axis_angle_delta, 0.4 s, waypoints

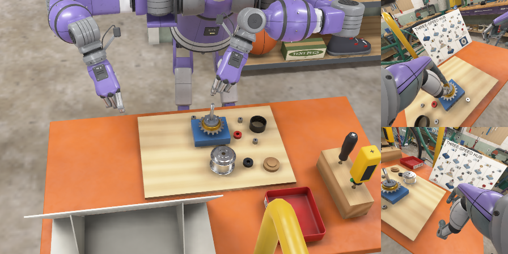R 474 -324 158, -5 26 -97, 98 18 0, 33, tips 15 14 109, 15 81 110, 6 43 74, -10 40 66. L 459 -53 177, -10 -29 -95, -96 30 1, 3, tips 15 -33 125, 16 -58 126, 6 -44 65, -10 -42 57. Camera 1425 -242 1119, -66 8 -75, 10 99 2

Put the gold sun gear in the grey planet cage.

right position: 0.0 0.0 0.0; gripper: 3.3; thumb: 0.0 0.0 0.0; middle: 0.0 0.0 0.0; ring: 0.0 0.0 0.0
left position: 3.4 -0.6 0.2; rotation: -0.02 -0.01 -1.00 7.7; gripper: 0.0; thumb: 0.1 -0.8 -0.2; index: 0.1 0.8 -0.2; middle: 0.0 0.0 0.0; ring: 0.0 0.1 0.0
